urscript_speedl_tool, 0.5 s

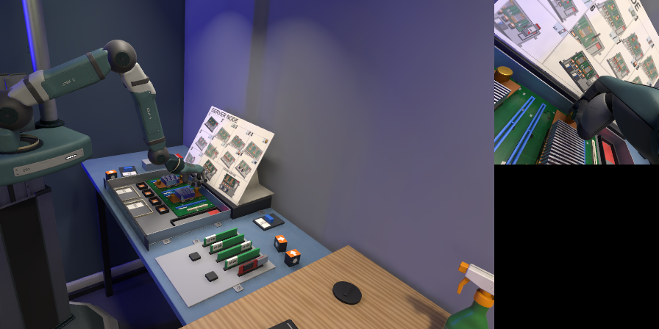R -142 654 1217, 23 96 13, 84 -26 46, 0, tips 21 44 80, 18 50 125, 6 44 75. Base. Camera 1548, 4 40 92, 100 -9 0

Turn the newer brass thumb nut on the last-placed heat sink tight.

speedl(in_tool([-0.027, -0.009, -0.014, -0.01, -0.01, 0.05]), a=5)
rq_move(255)
set_thumb([0.000, 0.000, 0.000])
set_index([-0.001, 0.002, 0.001])
set_middle([0.000, 0.000, 0.000])
set_base([0.000, 0.000, -0.004])
